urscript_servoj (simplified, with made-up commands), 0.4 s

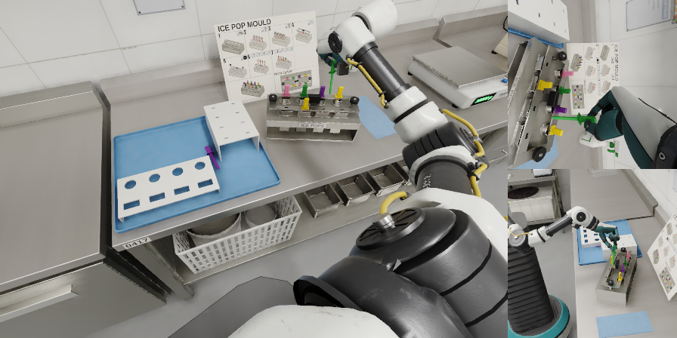R joints 22 64 87 47 -64 -34, 492 -659 1164, 15 -58 -80, 95 30 -4, 0, tips 16 36 124, 16 55 126, 6 44 68, -10 41 60, -22 41 55. Torso joints 457. Base. Head -35 52. Camera 50 -51 1553, 51 -36 -79, -58 -81 0
servoj([0.3822, 1.1215, 1.5108, 0.8201, -1.1243, -0.5852])
rq_move(255)
set_thumb([0.016, 0.036, 0.124])
set_index([0.016, 0.055, 0.126])
set_middle([0.006, 0.044, 0.068])
set_ring([-0.010, 0.041, 0.060])
set_little([-0.022, 0.041, 0.055])
set_torso([0.457])
set_base([0.000, 0.000, 0.0000])
set_head([-0.6193, 0.9016])

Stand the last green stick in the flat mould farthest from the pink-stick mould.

servoj([0.4225, 0.9525, 1.5328, 0.2905, -1.3368, -0.2119])
set_thumb([0.017, 0.043, 0.122])
set_index([0.017, 0.047, 0.123])
set_middle([0.006, 0.044, 0.067])
set_ring([-0.010, 0.041, 0.059])
set_little([-0.021, 0.041, 0.054])
set_base([0.000, 0.000, -0.0002])
set_head([-0.6182, 0.8989])
